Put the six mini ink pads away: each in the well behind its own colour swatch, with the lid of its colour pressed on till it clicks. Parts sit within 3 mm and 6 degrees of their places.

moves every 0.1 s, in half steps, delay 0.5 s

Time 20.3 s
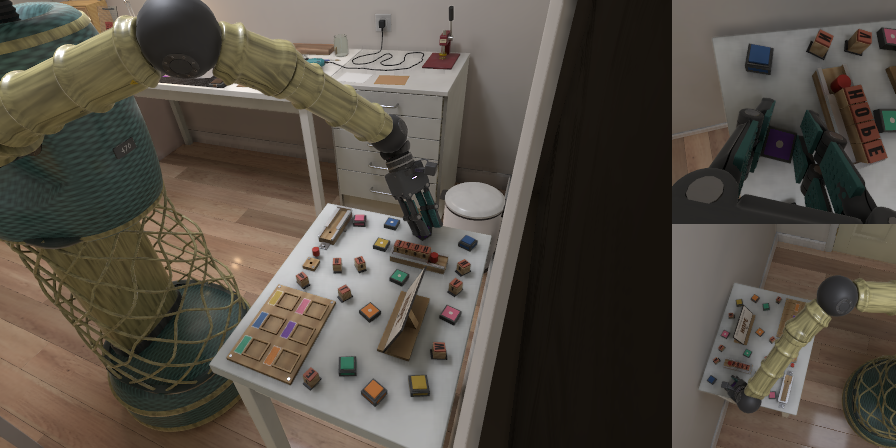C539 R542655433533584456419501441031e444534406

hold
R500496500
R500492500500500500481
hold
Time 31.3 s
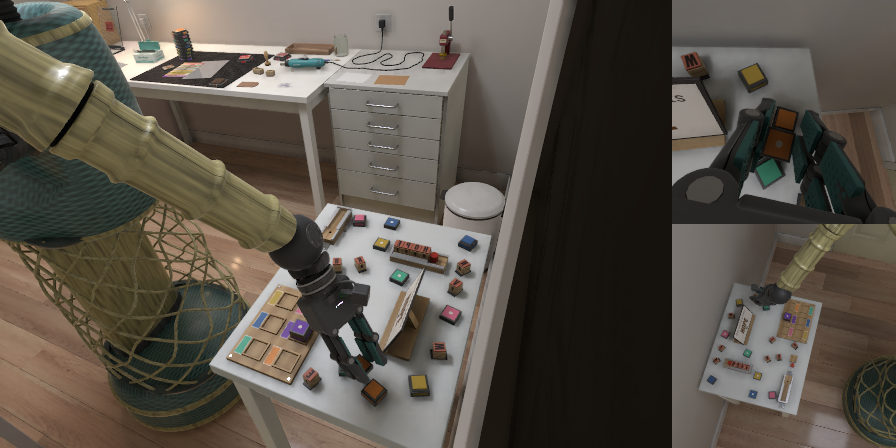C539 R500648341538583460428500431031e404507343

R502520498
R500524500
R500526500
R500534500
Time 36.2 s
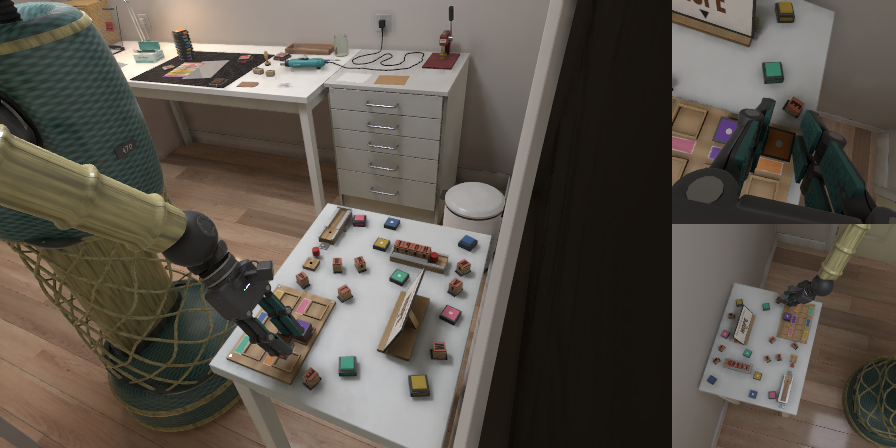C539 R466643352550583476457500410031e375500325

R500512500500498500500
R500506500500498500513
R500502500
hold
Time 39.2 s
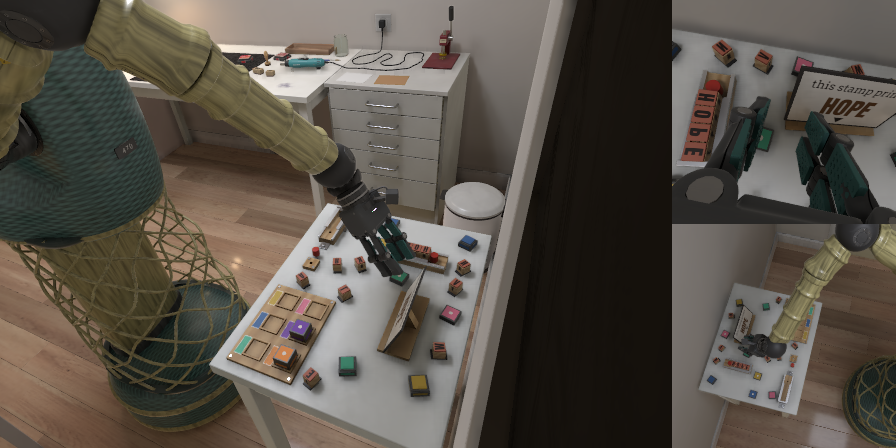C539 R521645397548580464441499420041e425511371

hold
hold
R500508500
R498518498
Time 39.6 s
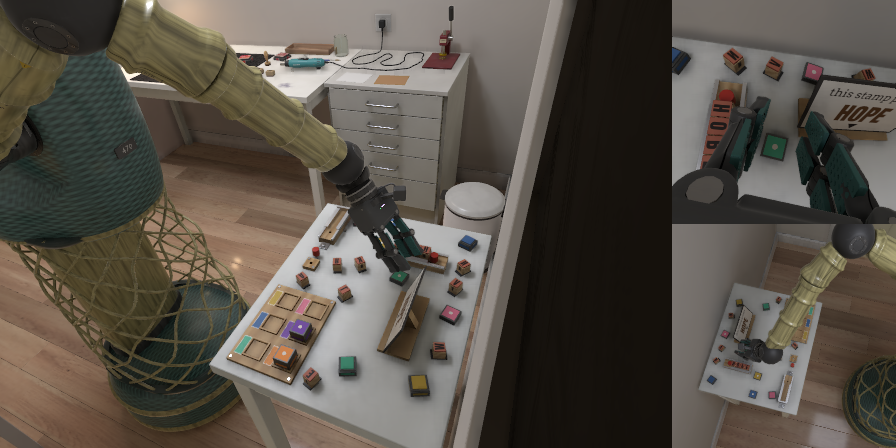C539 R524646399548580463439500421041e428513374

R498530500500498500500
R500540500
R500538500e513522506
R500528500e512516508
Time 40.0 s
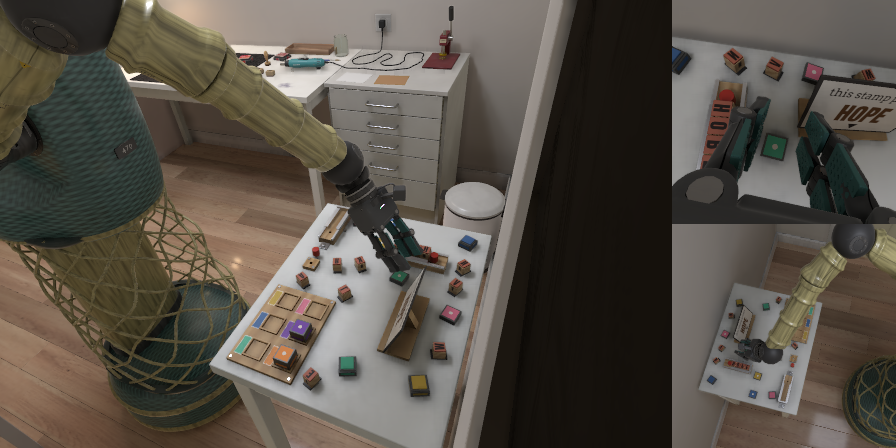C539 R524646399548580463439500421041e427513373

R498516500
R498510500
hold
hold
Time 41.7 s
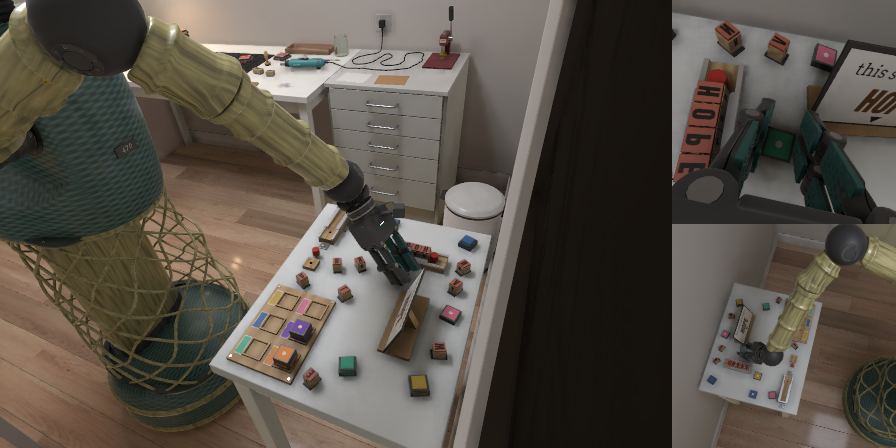C539 R524656399548580464440500420031e431520374

R460494410502472500500
R461498412500470500500
R463502411500470500500
R463506411500470500500
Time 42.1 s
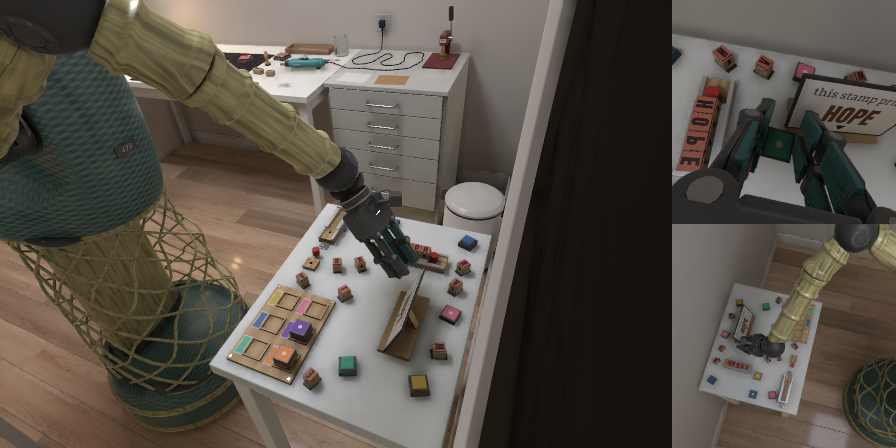C539 R521645393550580466444500417031e424511368

R463510415500470500500
R468514429500470500500
R475520444500472500500
R485518462500480502500
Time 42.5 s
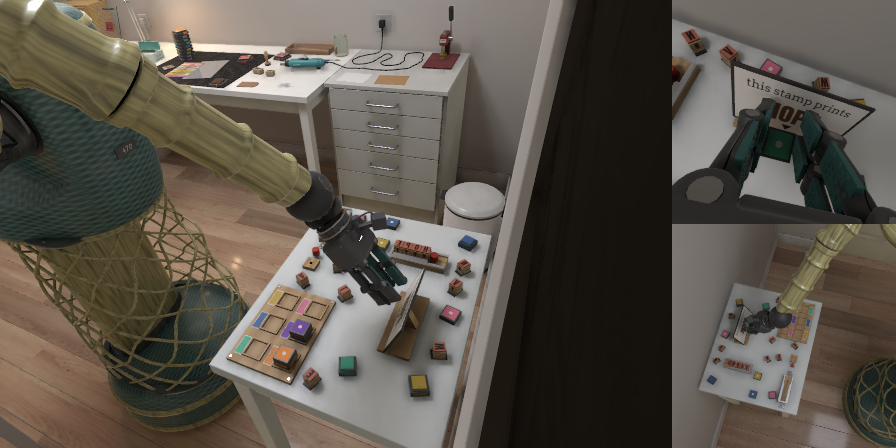C539 R513642374556580478463500407031e409507349

R490512480500486502500
R495504493
R498500498
hold
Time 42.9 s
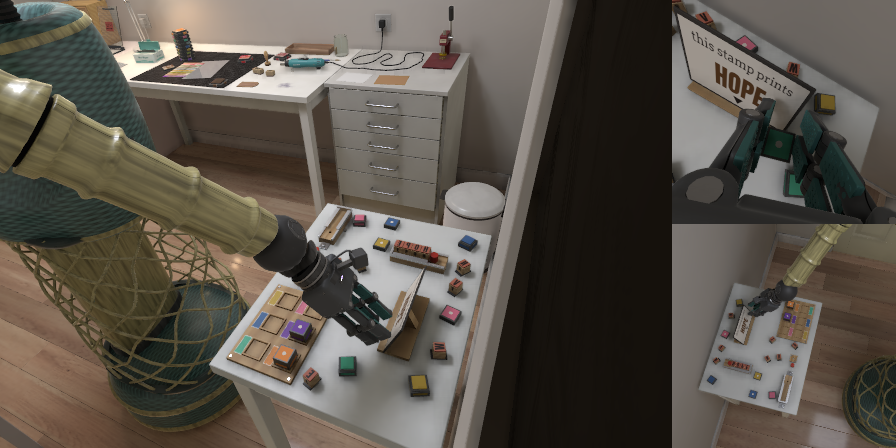C539 R505645355560580491486500401031e395509333

hold
R494500501
R484500499
R471502497
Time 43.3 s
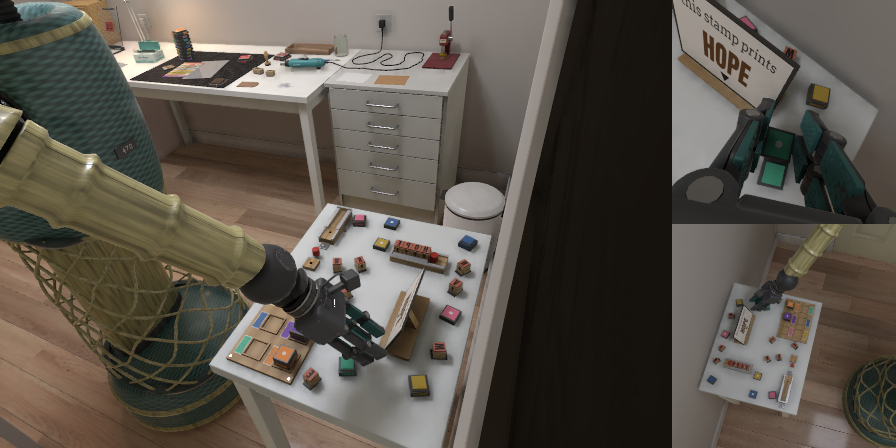C539 R503647350560580499497500400031e392510329

R465506497
R471512497
R481516498
R492520500
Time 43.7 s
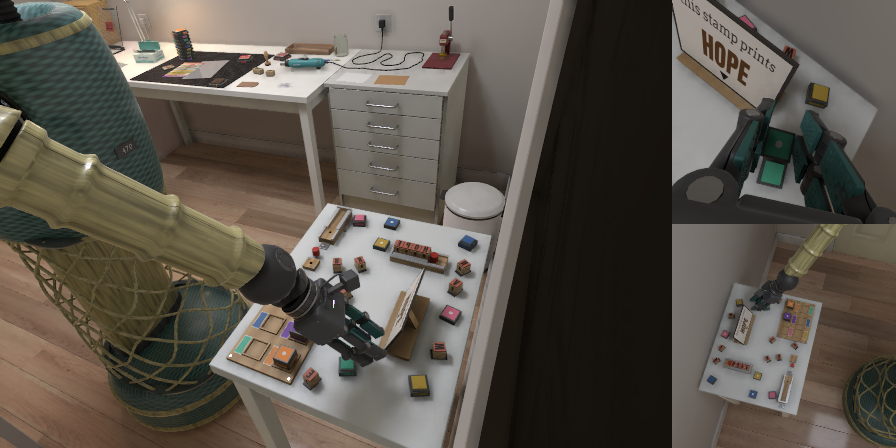C539 R502648349560580498497500400031e392510329

R498522500
R500522500
R500524502
R502532502500500500500
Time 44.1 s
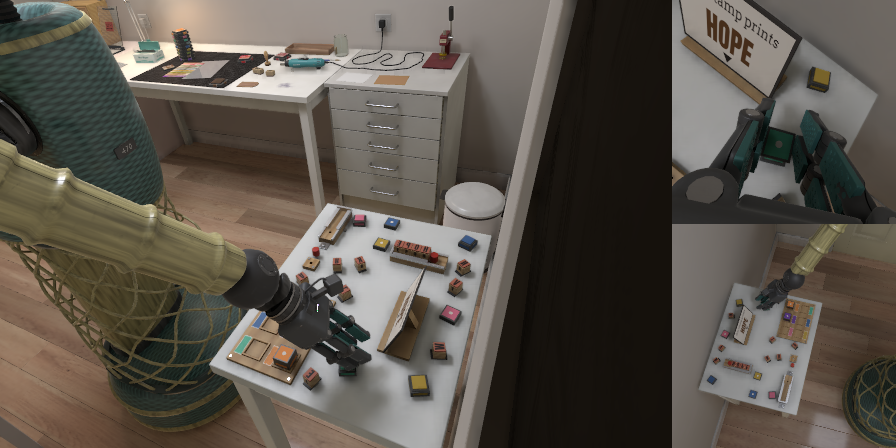C539 R495649349560580498497500400031e386513323

R502540500e510532490
R502542500e511530492
Re507524493
hold
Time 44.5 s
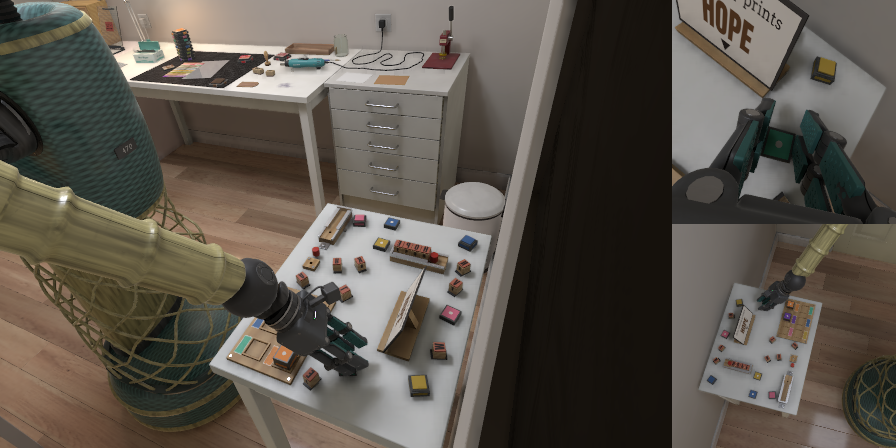C539 R494653348560580498497500400031e386517320

hold
R500516500
R498504500500500502510
R498500500500500502507
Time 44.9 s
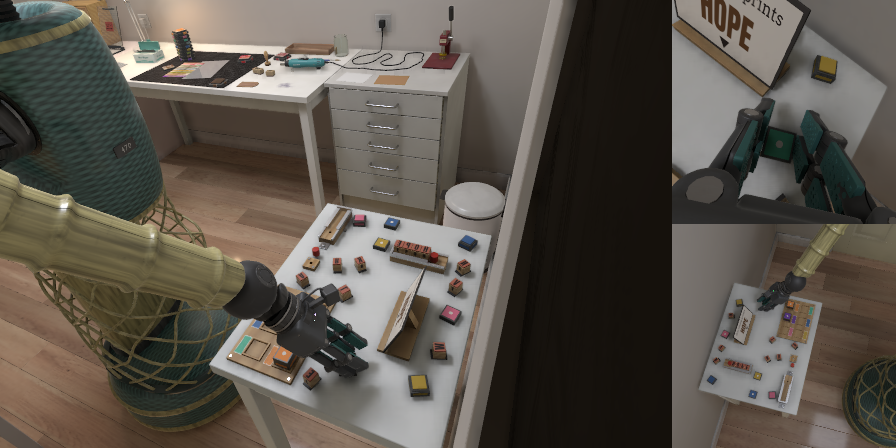C539 R494654348561579498496500400032e386520319

hold
hold
hold
R500494500
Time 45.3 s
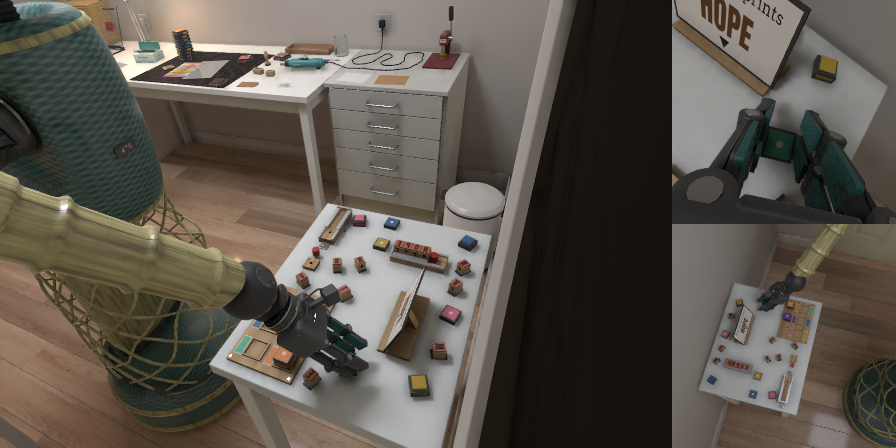C539 R494654348561579498496500400031e385519319

R500492502500500500481
R500494502
hold
hold
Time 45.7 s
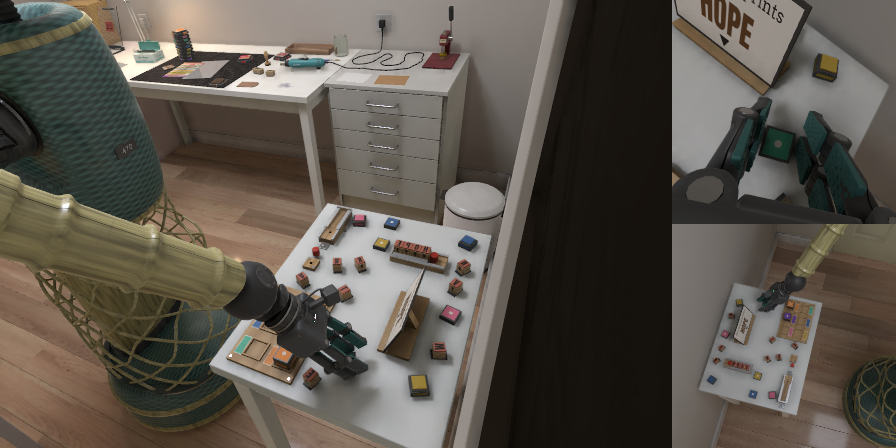C539 R494654348560580498496500400038e386519319

hold
hold
R500488502
R498472502
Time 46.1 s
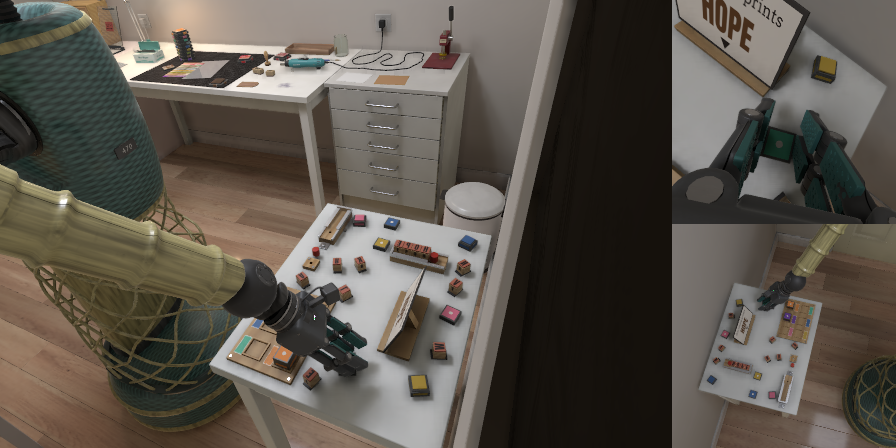C539 R494653348560580498496500400031e385517320

R485452505
R469440510500504500500
R444448515500510500500e454450503
R420466519500516502500
R406484522500522500500
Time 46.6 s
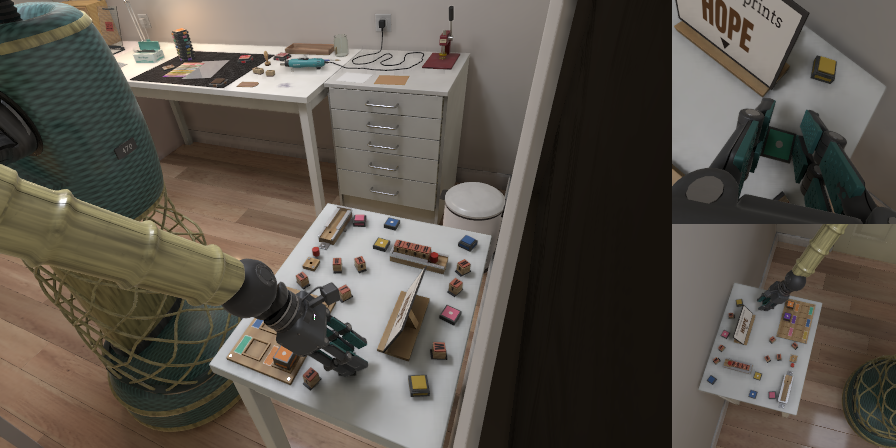C539 R494653348560580498496500400031e385517320

R403496525500524500500
R405502524500524500500
R409506526500524502500e463514477
R421512521500524502500e479516484
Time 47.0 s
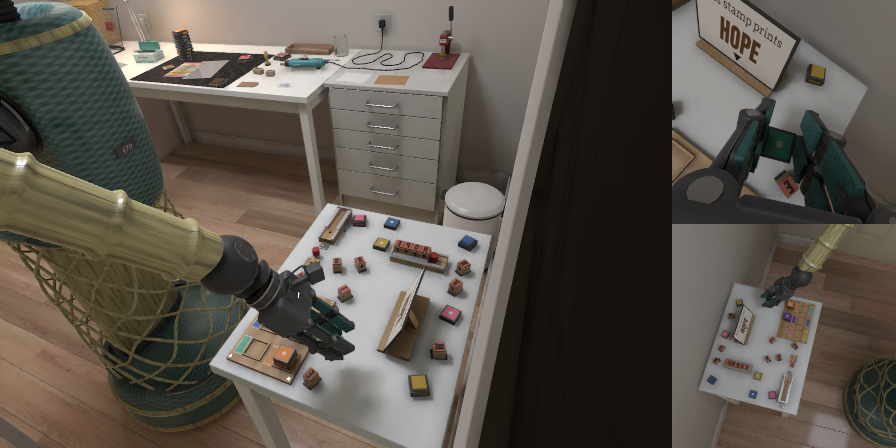C539 R487642350560580496493500400031e378506322

R434516517498522502500e491518485
R455514511498518500500e500516490
R473510507500512500500
hold
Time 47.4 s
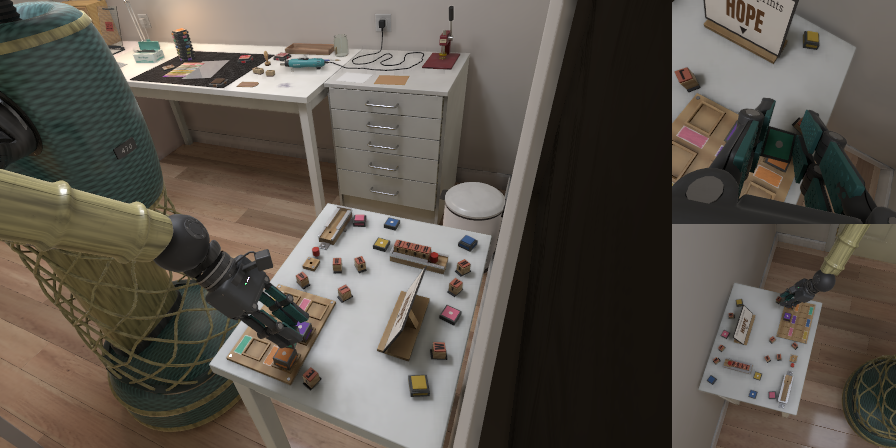C539 R466639355559579486476501403031e364508314

hold
hold
R500500500
hold
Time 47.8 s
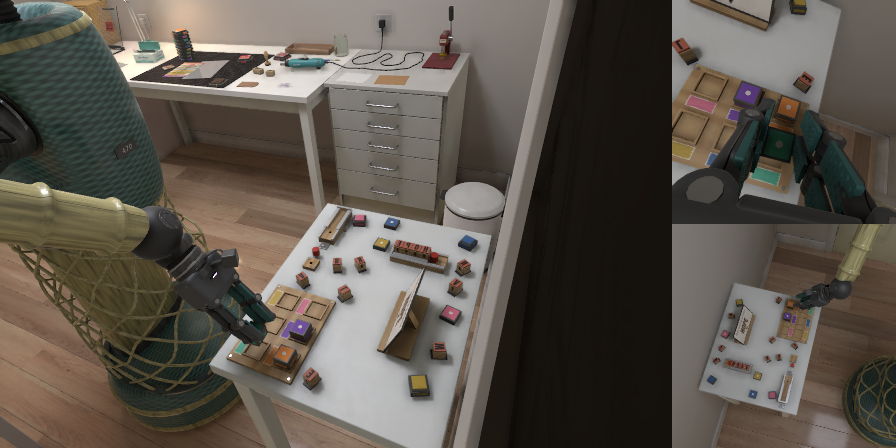C539 R452642359556580476461500408031e361512310

R500504502
R500514500
R500526500
R500534500
R498532500
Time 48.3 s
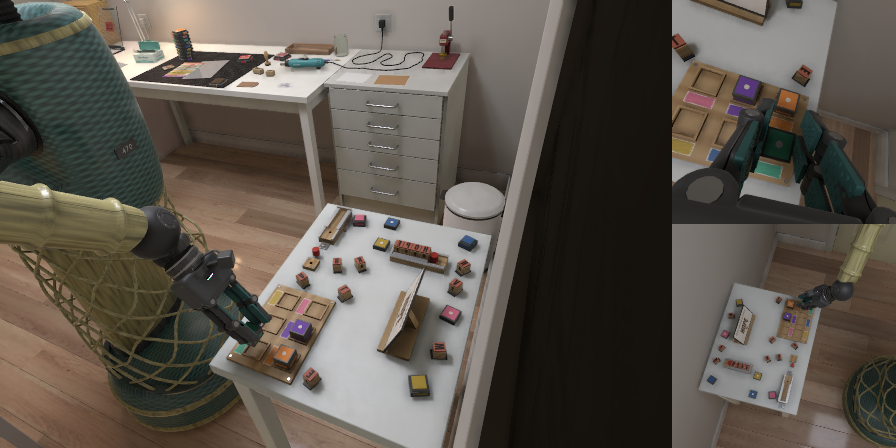C539 R451643359555580476459500409031e361512310

R498524500
R500514500
R500508502
R500504502500500500513
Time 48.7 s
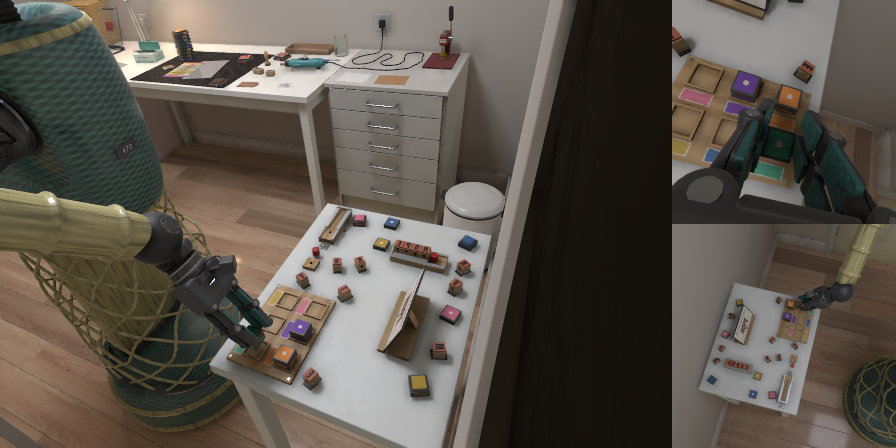C539 R451646359555580476459500409031e362515309

hold
hold
hold
hold
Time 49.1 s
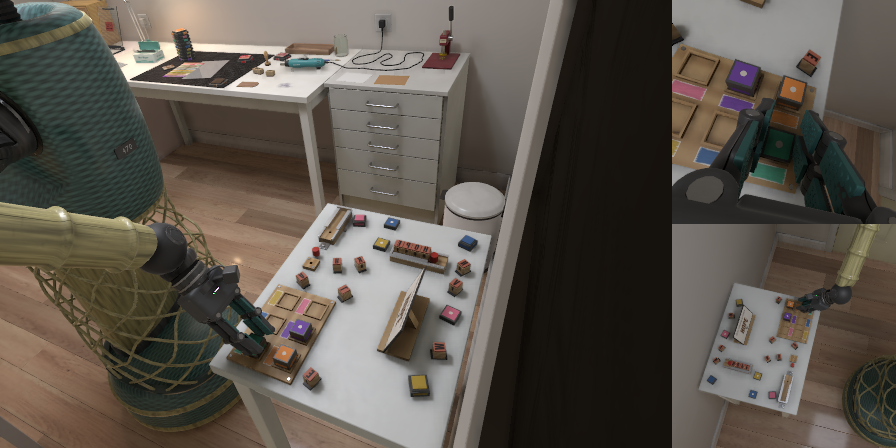C539 R451652359555580476459500409031e365520308

hold
R500488500
R503476504
R519466523
R539464541500502500500
R558474558500502502500e576466555
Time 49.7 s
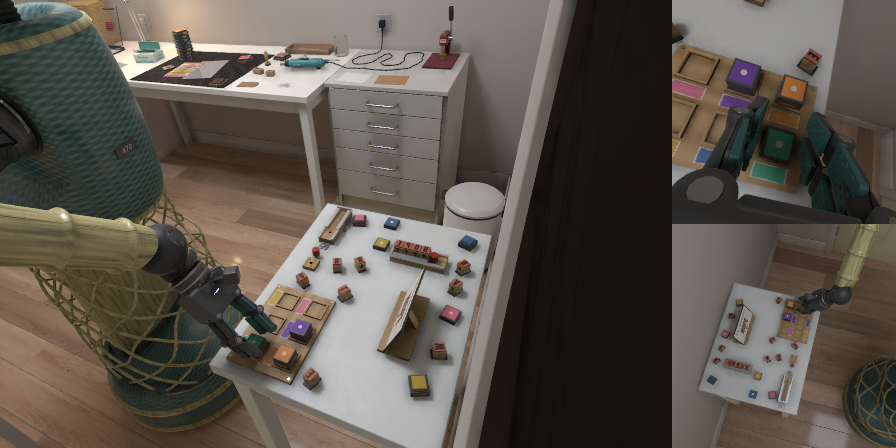C539 R451652359555580476459500409044e365520308

R568488568500502502500e596474565
R571496572500502502500e596488565
R569500572500502502500
R569498572
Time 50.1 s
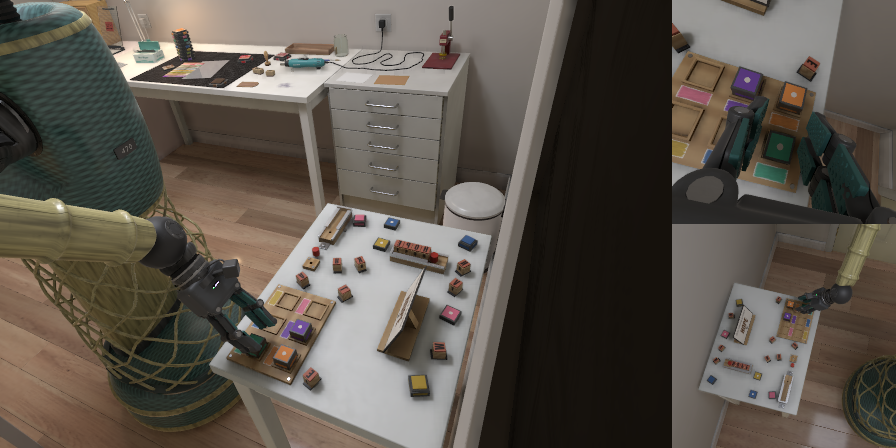C539 R452647361555580476459501409044e366517310

R569500572500502500500
R570500570500502500500
R571500572502502502500
R569498572502502502500
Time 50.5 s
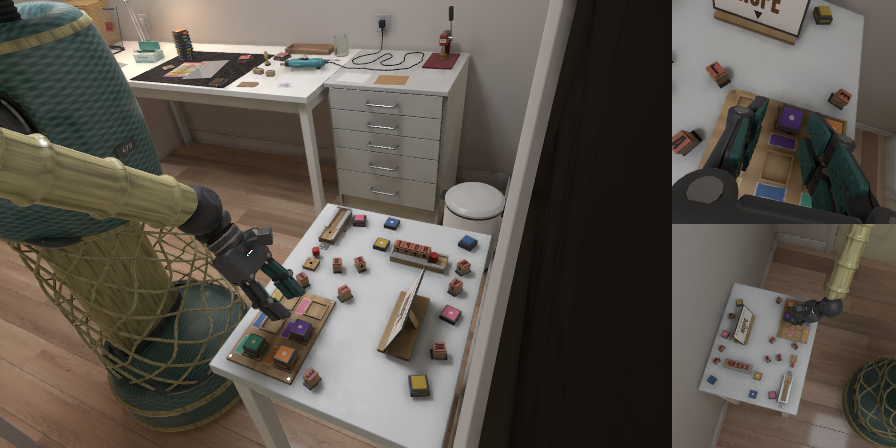C539 R466644375553581475457500410044e384511323

R569498572e561506572
R571498572500502500500
R571500574
R568502570500502500500
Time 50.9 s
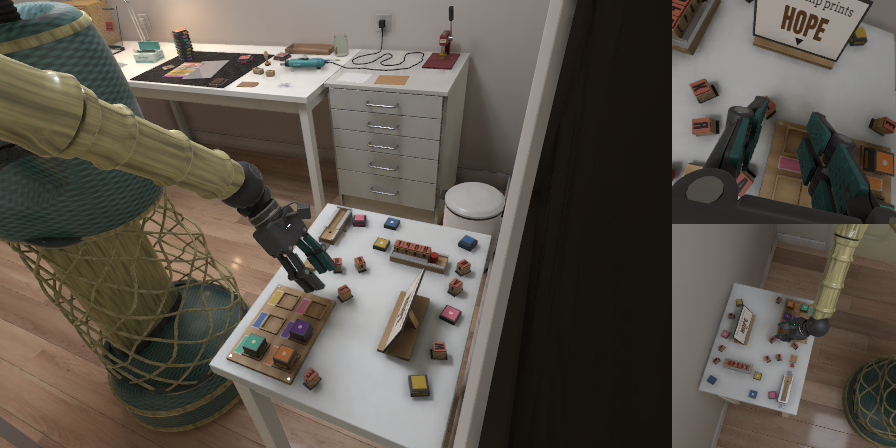C539 R482644391552581474456500410044e402512337

R568502566502502500500
R558506560502502502500
R548510550
R533508534
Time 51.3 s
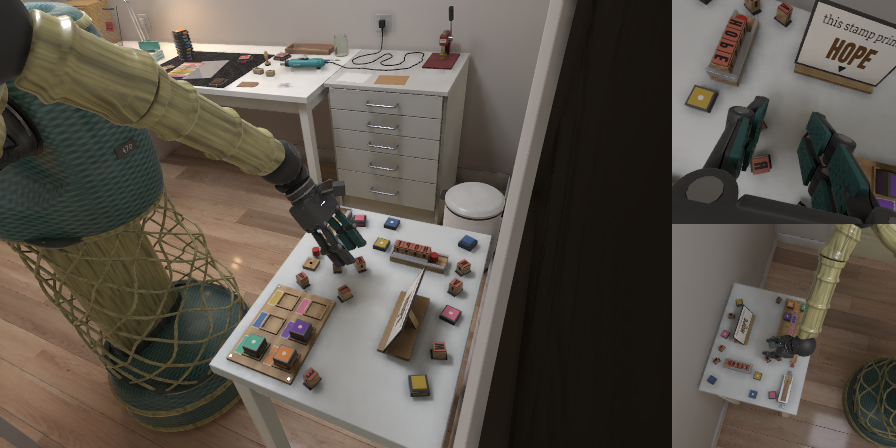C539 R497644407551582473454500411044e416513353

R518504521
R508500509
R502500502500502500500
hold
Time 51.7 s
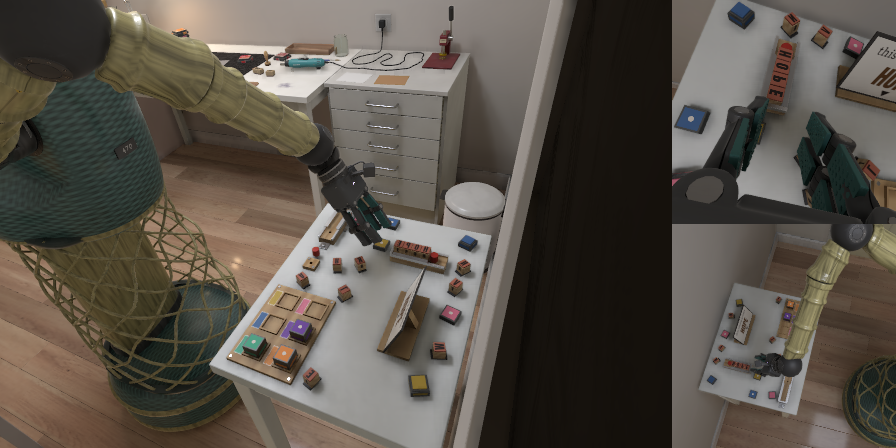C539 R512645422549583473452500412044e427518366

hold
hold
hold
R500500498
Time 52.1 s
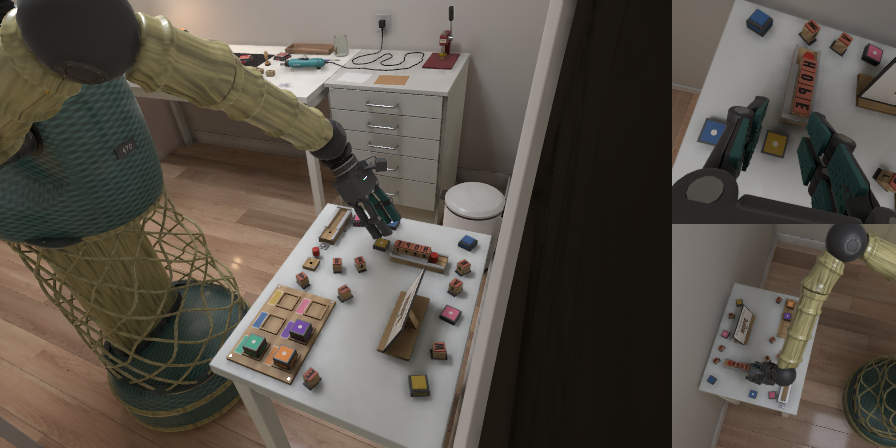C539 R517646427549583473452500412044e430521371

hold
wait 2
R498508500
R498518500500498500500
R500530500
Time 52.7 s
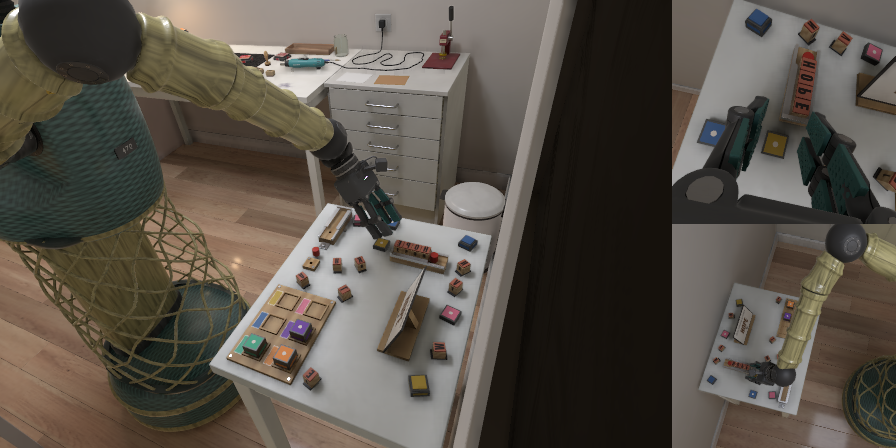C539 R517646427549583473451500413044e430521371

R500540500
R498538500
R498528500
R498518500
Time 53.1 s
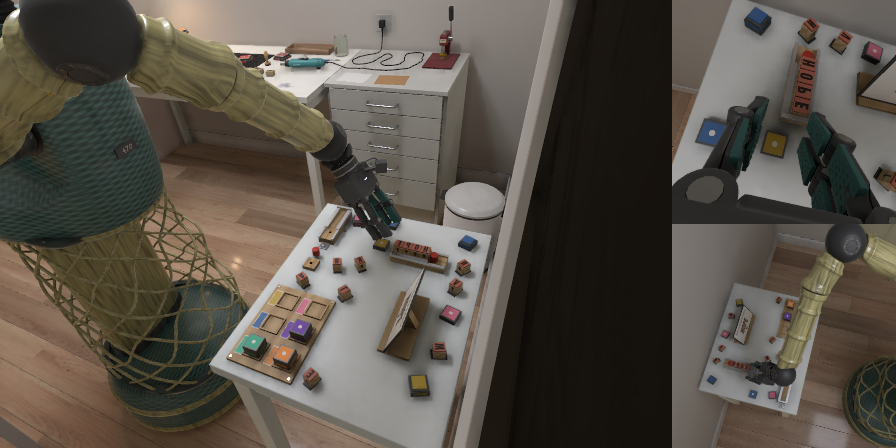C539 R517647427549583473452500412044e430521371

R500508500
hold
R500500502
R500500502500500500475
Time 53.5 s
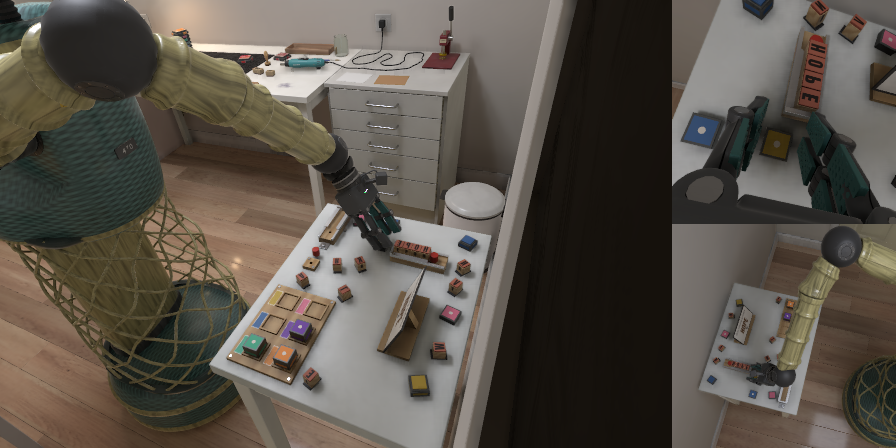C539 R517654426549583473452500412044e433526372

R500500500
hold
hold
hold
hold
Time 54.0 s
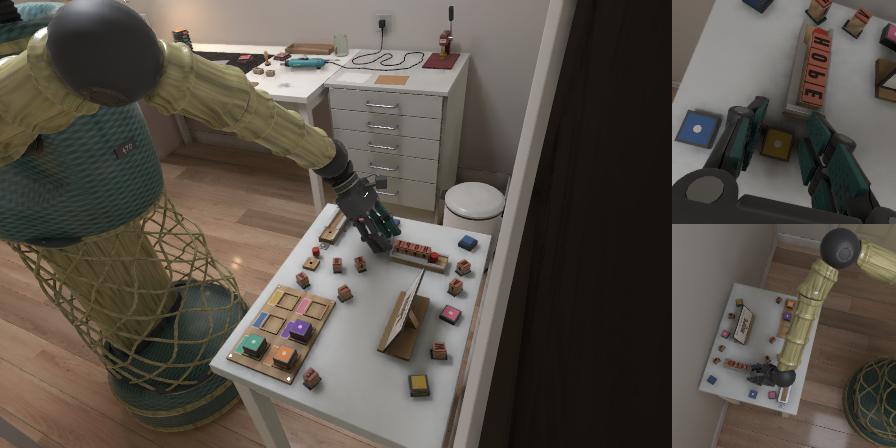C539 R517657426549583473452500412044e434528372

hold
hold
R494488503
R487472505
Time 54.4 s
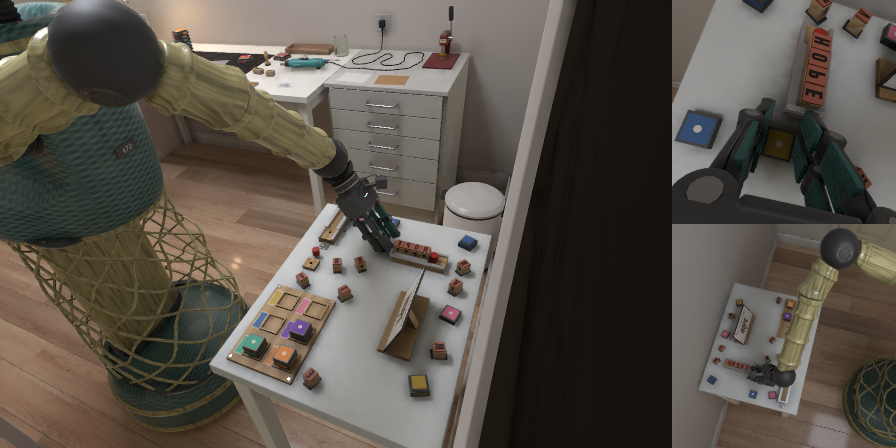C539 R517657426549583473452500412031e434528372

R474450503e478454494
R464436493
R462444460500496500500
R463466426500492500500
R469486404500488500500
R473496399500488502500
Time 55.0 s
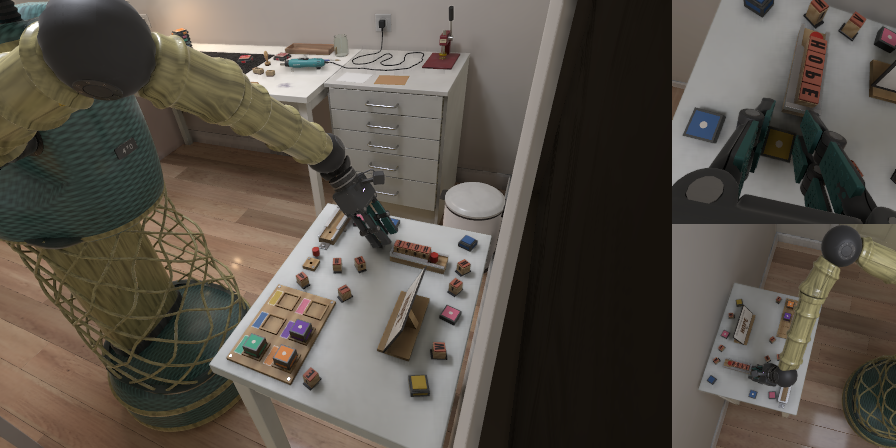C539 R515653427549583473452500412031e433526371

R475500401500486502500
R476500399500486500500
R474502397500486500500e435494427
R476502399500488500500
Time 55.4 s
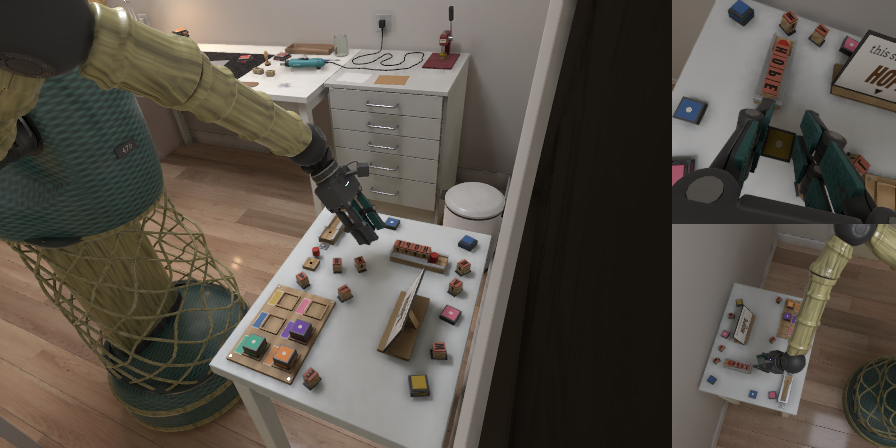C539 R507643416551583475456500410031e423515362

R479500400500488500500
R481502402500486500500
R486504397500486500500
R495504397498486500500
